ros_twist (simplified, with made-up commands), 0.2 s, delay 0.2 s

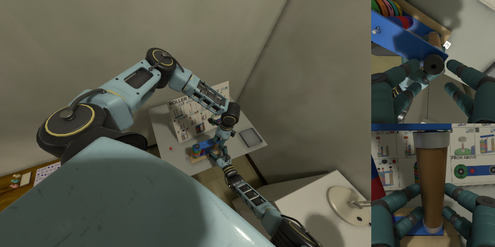R 435 85 71, 50 85 -14, 86 -50 0, 25, tips 19 -22 130, 19 20 130, -19 19 130, -19 -19 130. L 438 72 181, 0 -9 -100, 100 0 0, 35, tips 19 25 131, 19 -26 132, -19 -25 131, -19 25 131. Base. Head 39 58. Camera 107 44 787, 41 34 -85, 63 -77 0

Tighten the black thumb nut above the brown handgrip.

right_twist: {linear: {x: 0.000, y: 0.000, z: 0.000}, angular: {x: 0.00, y: 0.00, z: 0.00}}
right_gripper: {position: 0.010}
right_thumb: {thumb_x: 0.000, thumb_y: 0.000, thumb_z: 0.000}
right_index: {index_x: 0.000, index_y: 0.005, index_z: 0.005}
right_middle: {middle_x: 0.000, middle_y: 0.005, middle_z: 0.001}
right_ring: {ring_x: 0.000, ring_y: 0.000, ring_z: 0.005}
left_twist: {linear: {x: 0.023, y: 0.027, z: 0.004}, angular: {x: 0.00, y: 0.00, z: 2.15}}
left_gripper: {position: 0.035}
left_thumb: {thumb_x: 0.000, thumb_y: 0.000, thumb_z: 0.000}
left_index: {index_x: 0.000, index_y: 0.000, index_z: 0.000}
left_middle: {middle_x: 0.000, middle_y: 0.000, middle_z: 0.000}
left_ring: {ring_x: 0.000, ring_y: 0.000, ring_z: 0.000}
cmd_vel: {linear: {x: 0.000, y: 0.000}, angular: {z: 0.00}}
head: {pan: 0.00, tilt: 0.00}
